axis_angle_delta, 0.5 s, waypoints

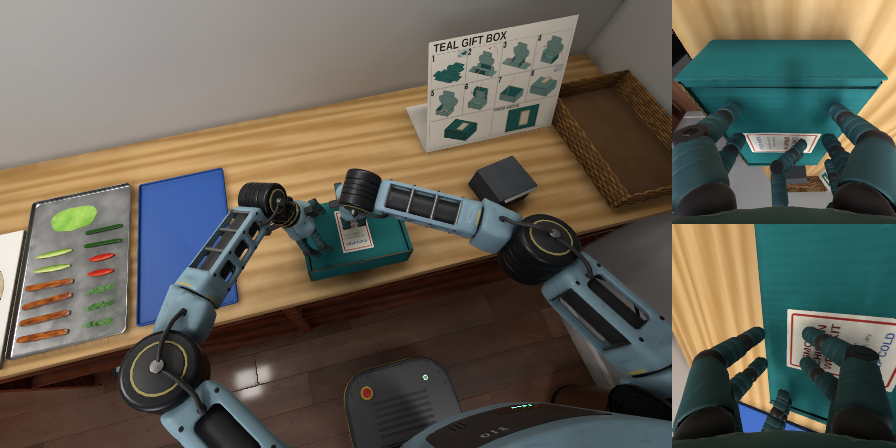R 591 91 968, 36 -1 -93, -93 2 -36, 36, tips 19 -26 131, 19 26 131, -19 25 131, -19 -26 131. L 543 176 966, 1 -42 -91, 100 -2 2, 85, tips 19 51 131, 19 -50 131, -19 -51 131, -19 51 131. Base. Camera 227 195 1681, 41 -8 -91, -23 -97 -2

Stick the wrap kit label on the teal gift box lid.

right position: 2.8 0.0 3.6; rotation: -0.05 -1.00 -0.06 0.5; gripper: 3.6; index: 0.0 0.1 0.1; middle: 0.0 0.1 0.1; ring: 0.0 0.0 0.0
left position: 0.1 0.0 1.7; rotation: -0.19 0.98 0.06 1.3; gripper: 8.4; thumb: 0.1 -0.2 0.0; index: 0.0 -0.1 -0.1; middle: 0.0 0.1 0.0; ring: 0.0 0.0 -0.1
base: 0.0 0.0 0.0
